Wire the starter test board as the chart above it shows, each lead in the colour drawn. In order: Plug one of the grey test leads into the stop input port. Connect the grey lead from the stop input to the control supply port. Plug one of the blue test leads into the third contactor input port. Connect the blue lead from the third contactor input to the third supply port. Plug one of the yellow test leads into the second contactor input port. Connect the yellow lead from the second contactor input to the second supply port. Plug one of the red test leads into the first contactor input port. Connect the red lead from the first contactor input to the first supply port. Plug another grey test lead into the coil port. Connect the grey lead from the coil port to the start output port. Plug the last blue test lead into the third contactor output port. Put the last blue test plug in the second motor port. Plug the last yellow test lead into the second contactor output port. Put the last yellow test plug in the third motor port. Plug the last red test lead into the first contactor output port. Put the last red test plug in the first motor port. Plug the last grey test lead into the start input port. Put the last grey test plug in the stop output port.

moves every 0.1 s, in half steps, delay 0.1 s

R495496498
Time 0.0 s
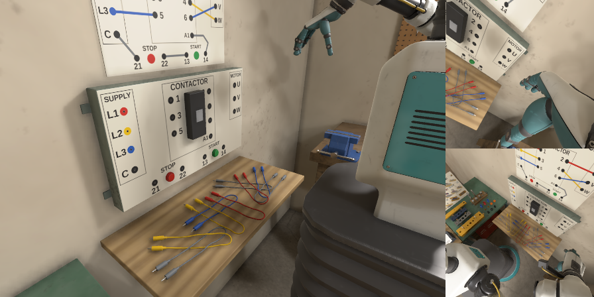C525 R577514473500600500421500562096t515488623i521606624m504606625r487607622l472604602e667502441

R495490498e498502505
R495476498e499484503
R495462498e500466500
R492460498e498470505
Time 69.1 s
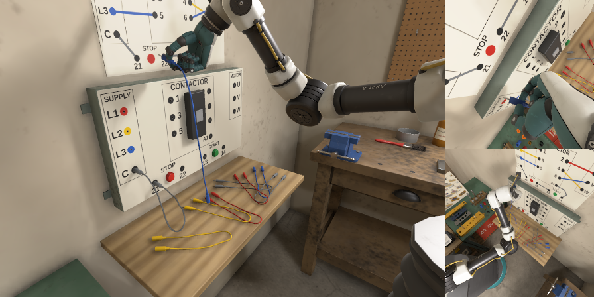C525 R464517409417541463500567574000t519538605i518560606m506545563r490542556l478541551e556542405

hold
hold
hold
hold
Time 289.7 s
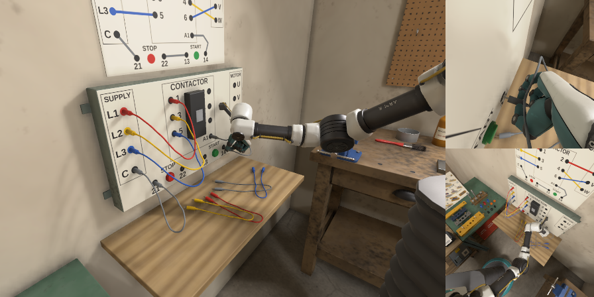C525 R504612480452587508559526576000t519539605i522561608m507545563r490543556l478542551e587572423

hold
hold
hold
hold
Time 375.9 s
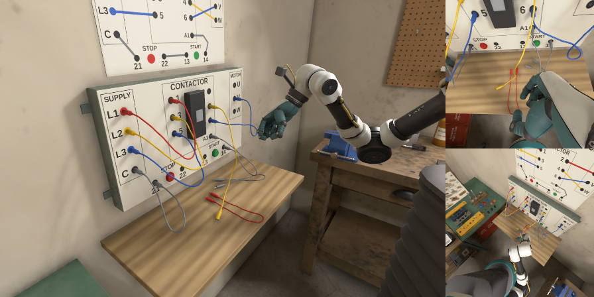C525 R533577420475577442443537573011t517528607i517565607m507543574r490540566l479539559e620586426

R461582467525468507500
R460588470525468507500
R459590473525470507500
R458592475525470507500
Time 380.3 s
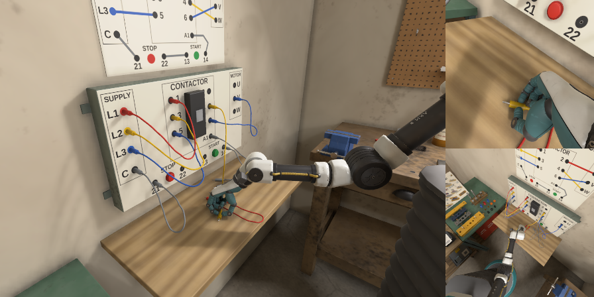C525 R495642414490595472406500534002t517533607i518557609m507543574r490540566l479539559e598586395

Rt501516492i503485491m500500497r500500497l501500497
Rm500500497r500500497
Rt501516491m500500497r500500497l501501498
Ri503485490m500500497r500500497l500500498
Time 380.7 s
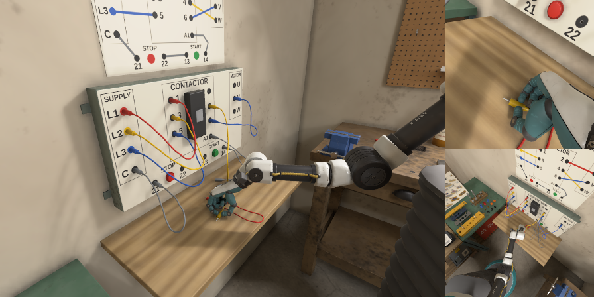C525 R494643414490595472406500534001t518534607i519557608m507543570r490540562l479539556e598586395

Rm500500497r500500497l500500498
hold
Rm500500497r500501497l500501498
hold
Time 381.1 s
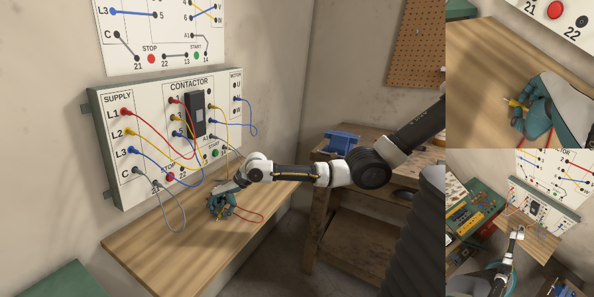C525 R494643414490595472406500534000t518535607i519557608m507543566r490540559l479540554e598586395

R502496496
Rm500501498r499501499l500501499
hold
hold
R505484504m500501499r500502499l500501499
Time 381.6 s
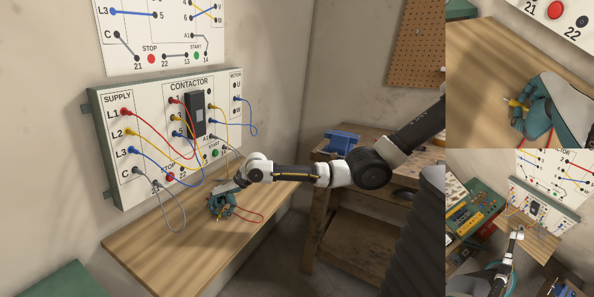C525 R495642414490595472406500534001t518535607i519557608m507544563r490542556l478541552e598586395

R507470512
R509450520
R513436523
R519416512497508499500
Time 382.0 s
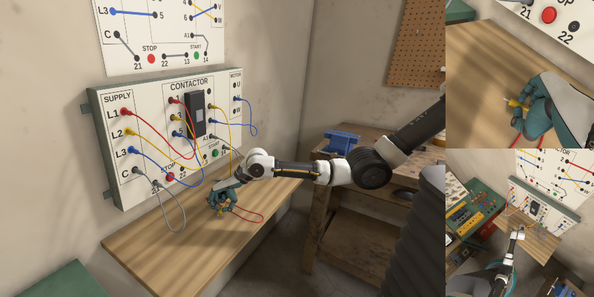C525 R495638416490595472406500534001t518535607i519557608m507545562r490543556l478542551e599587396

R525402500496518498500
R534390490492528498500
R538386490490532499500
R538386494484534500500
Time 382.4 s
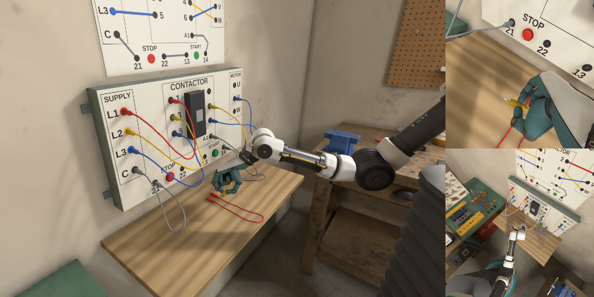C525 R500620418487595470410502544001t518535607i519557608m507545562r490543556l478542551e604589397

R537386500479534500500
R538386506473530501500
R536386507470526503500
R535386510467522503500
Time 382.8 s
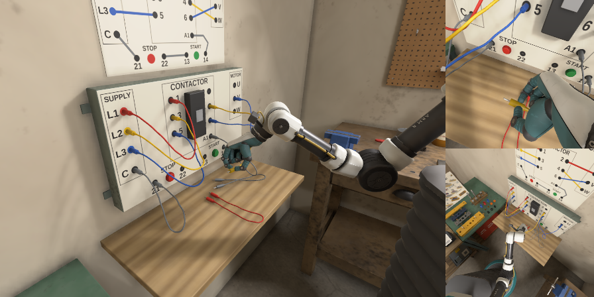C525 R506600418480591464421507561001t518535607i519557608m507545562r490543556l478542551e605590399

R535384513466520501500
R537386513465518499500
R543386515466516496500
R550390515467518494500
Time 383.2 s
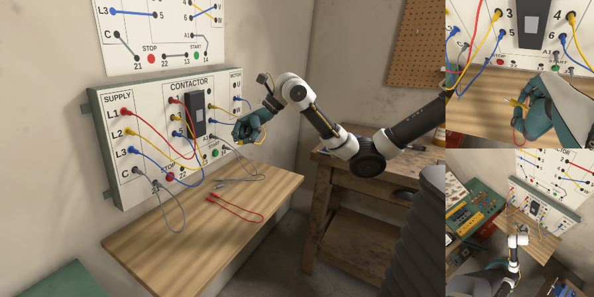C525 R513578420471581449431520570001t518535607i519557608m507545562r490543556l478542551e605585413

R553396521468520493500
R549422539469522490500
R544450562471524489500
R537476585470526487500
